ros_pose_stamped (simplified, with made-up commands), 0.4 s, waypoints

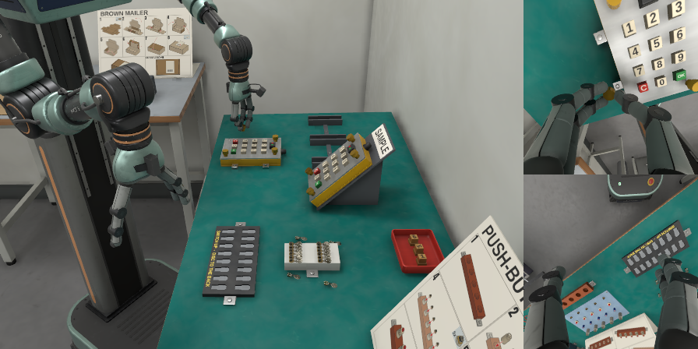R 476 -203 202, 0 0 -100, 0 100 0, 126, tips 0 -75 146, 12 74 147, -12 74 147. L 197 380 66, 0 0 -100, 20 -98 0, 7, tips 0 13 145, 12 -12 146, -12 -11 147. Base. Camera 1031 -570 679, -53 66 -54, 79 61 -4
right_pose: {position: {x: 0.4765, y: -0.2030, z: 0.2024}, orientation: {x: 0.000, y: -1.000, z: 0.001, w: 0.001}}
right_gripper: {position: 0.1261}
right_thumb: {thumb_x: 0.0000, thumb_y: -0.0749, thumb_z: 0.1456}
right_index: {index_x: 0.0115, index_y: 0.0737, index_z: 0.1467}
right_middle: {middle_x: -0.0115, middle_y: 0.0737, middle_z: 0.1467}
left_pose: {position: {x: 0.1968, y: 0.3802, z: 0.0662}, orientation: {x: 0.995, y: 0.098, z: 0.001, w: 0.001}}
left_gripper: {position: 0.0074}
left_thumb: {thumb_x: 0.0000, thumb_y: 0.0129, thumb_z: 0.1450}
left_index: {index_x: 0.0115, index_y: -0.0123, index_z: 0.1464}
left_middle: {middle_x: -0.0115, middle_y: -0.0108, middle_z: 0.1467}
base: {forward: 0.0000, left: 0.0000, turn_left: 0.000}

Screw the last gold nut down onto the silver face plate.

right_pose: {position: {x: 0.4770, y: -0.2033, z: 0.2021}, orientation: {x: 0.000, y: -1.000, z: 0.000, w: 0.001}}
left_pose: {position: {x: 0.1873, y: 0.3356, z: 0.0655}, orientation: {x: 0.893, y: 0.449, z: 0.001, w: 0.000}}
left_gripper: {position: 0.0000}
left_thumb: {thumb_x: 0.0000, thumb_y: 0.0033, thumb_z: 0.1411}
left_index: {index_x: 0.0115, index_y: -0.0045, index_z: 0.1434}
left_middle: {middle_x: -0.0115, middle_y: -0.0030, middle_z: 0.1436}
base: {forward: -0.0005, left: -0.0002, turn_left: 0.001}
